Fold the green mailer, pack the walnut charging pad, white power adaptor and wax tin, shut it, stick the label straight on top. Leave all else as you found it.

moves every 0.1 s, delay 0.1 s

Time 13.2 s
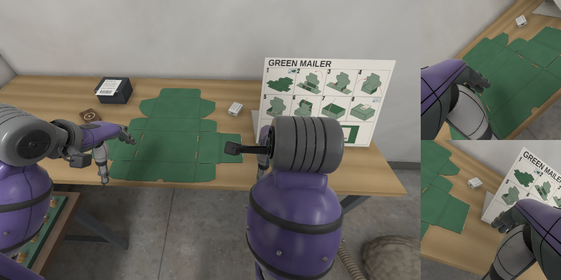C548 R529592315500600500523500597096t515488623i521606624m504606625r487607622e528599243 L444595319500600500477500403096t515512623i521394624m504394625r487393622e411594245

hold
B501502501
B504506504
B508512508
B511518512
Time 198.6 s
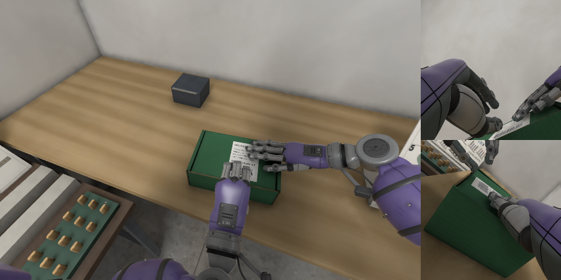C548 R547617325469593517410465527030t556604574i527644597m505654601r482644598e597579242 L517596309523547585497588453014t515468625i521439626m504438625r488438622e430601248

Rr501497504 L500500501
hold
R502505499i496493507r502497503 L492495501t500505500i500495500m500495501r500495500e492497503
R501495497496501494500r502493507 L478486500t500510500i500490500m500490501r500490500e477492503
R498491495r502497502 L465483502t500515500i500485500m500485500r500486500e465486502
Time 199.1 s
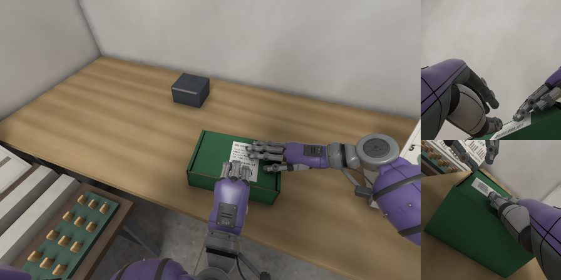C548 R546616325469594516410466528028t556604574i526642599m503652604r481642601e598578242 L514594309523547585497588453019t515470625i521436626m504436626r487436622e425600248

R495496491r502501498 L458487505t500517500i500483500m500484500r500488500e458481503
R495506491498500497500i502502498r501504495 L454491508t500514500i500487500m500487500r500487500e454475505
R497518494i503506495m500494506r500506493 L453495511m500493500r500491500e454470505
R498522496i503503497m503494506r499506493 L453496514e455465506
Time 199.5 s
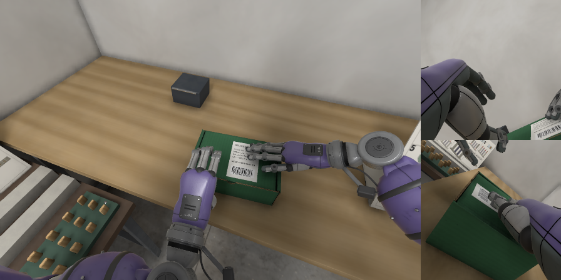C548 R545614322472595516410468529024t556604574i524639602m496648607r484640604e599578240 L496589311523547585497588453056t515489625i521417626m504417626r487419622e406589250

R498518497i502502497m504494506r499504494 L454496517e458461508
R497508497i502501498m506492508r499502496 L454496519e462457509
R497496495m507492508r500501497 L455495521e466455510
R495491488m509493508r500501496 L466496517
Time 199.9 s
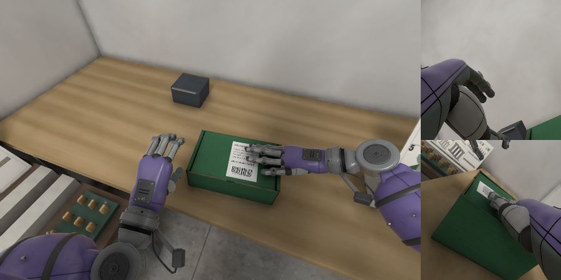C548 R545616321469594516411466529028t556604574i526643598m496652603r482644599e599579239 L476587318523547585497588453060t515491625i521416626m504416626r487416622e388570253

R492494478i501500499m508494506r500501498 L485498507
R493504476i500500499m508497503r500501498e508496485 L497500501
R496517485i499500500m506496503r500501500e502500489
R498520493i499500499m506498502
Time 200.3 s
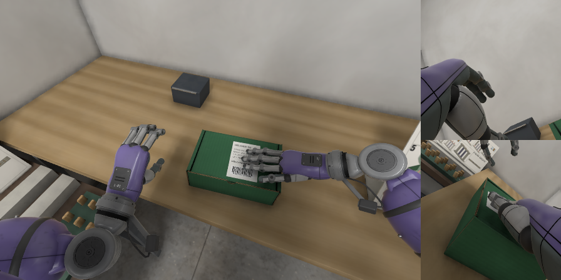C548 R542615314472595515409469529026t556604574i527641601m504650605r482645597e602578233 L469586321523547585497588453060t515491625i521416626m504416626r487416622e386566254

Ri500502498
R498506496i501501499
R498494497i502500499m505493508r500498502
R498489495i502500499
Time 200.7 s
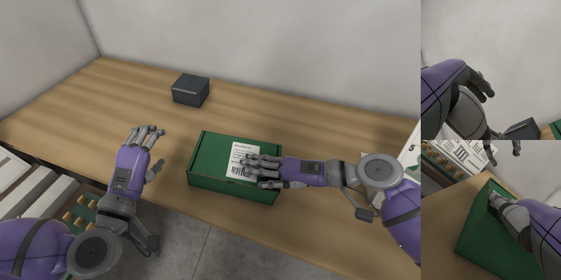C548 R541617313470594515410467529030t556604574i526645596m506654601r482646597e602578232 L469587321523547585497588453060t515491625i521416626m504416626r487416622e386566254

R498492491i501502497r500499500
R499503491i500502497m501496504r500501499
R499516495m500499501r500501499
R500519498m500497503 L500500500
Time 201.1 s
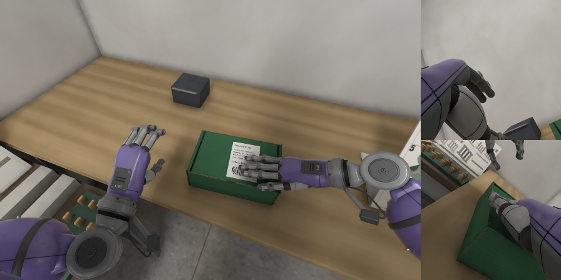C548 R541615310473595514409470529028t556604574i527643598m508652604r482645597e603578231 L469587321523547585497588453060t515491625i521416626m504416626r487416622e386566254

R499514498i500500499m499496505
R500504498m499494506
R500491499i501496505m499493508
R507481498i502498501m499493507r501498502
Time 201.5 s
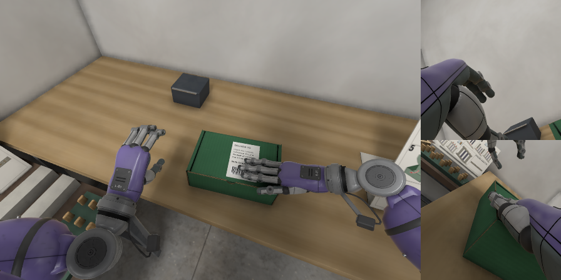C548 R541617309471594515410467529030t556604574i526644597m506654601r482646597e603578230 L469587321523547585497588453060t515491625i521416626m504416626r487416622e386566254

R519476495i501501498
R528475492i500500499m499502498
R533476490m499505495r500501499
R535478489i500500499
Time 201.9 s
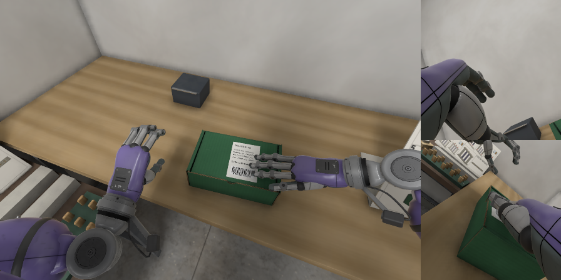C548 R550607307473595514409470529026t556604574i527639602m505650605r483644598e609571226 L469587321523547585497588453060t515491625i521416626m504416626r487416622e386566254

R537479488i500505494
R538480487
R538481487e514476484
R528486491
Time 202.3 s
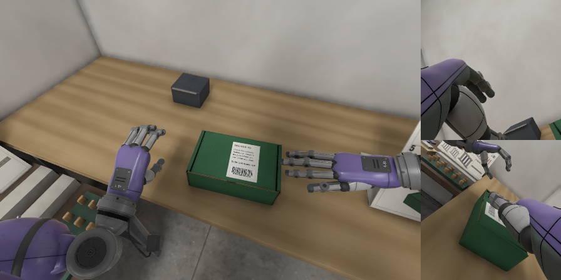C548 R566598302473595514409470529028t556604574i526641601m504653602r482645597e616561219 L469587321523547585497588453060t515491625i521416626m504416626r487416622e386566254

R514493496
hold
hold
hold
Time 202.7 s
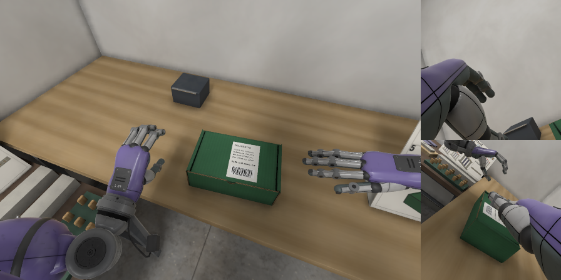C548 R571595300473595514409470529028t556604574i526641600m504653602r482645597e617559217 L469586321523547585497588453060t515491625i521416626m504416626r487416622e386566254

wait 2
L500500499
hold
L499500499
hold
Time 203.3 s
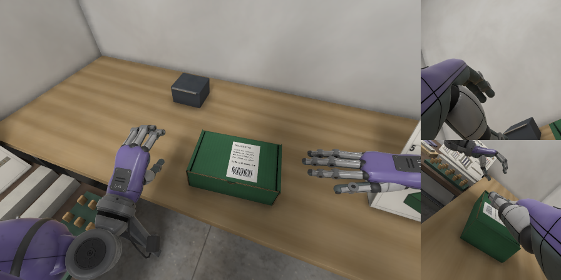C548 R571595300474595514409471529028t556604574i526641600m504653602r482645597e617559217 L469586320523547585497588453060t515491625i521416626m504416626r487416622e386566254

L500500500
hold
hold
hold
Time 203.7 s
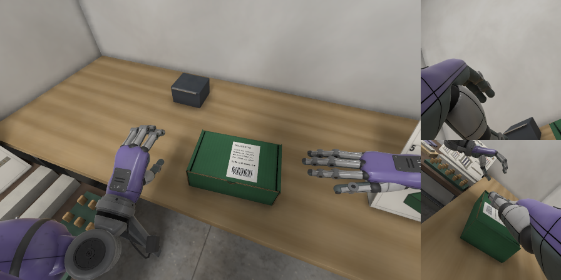C548 R571595300474595514409471529028t556604574i526641600m504653602r482645597e617559217 L469586320523547585497588453060t515491625i521416626m504416626r487416622e386566254

hold
hold
hold
hold
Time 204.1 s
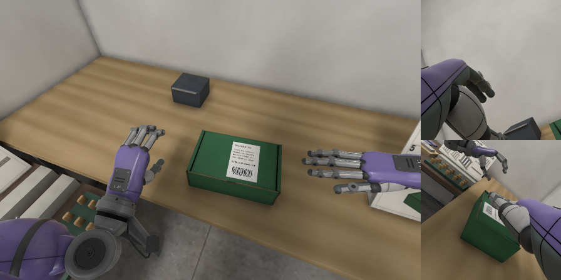C548 R571595300473595514409471529028t556604574i526641600m504653602r482645597e617559217 L469586320523547585497588453060t515491625i521416626m504416626r487416622e386566254

done
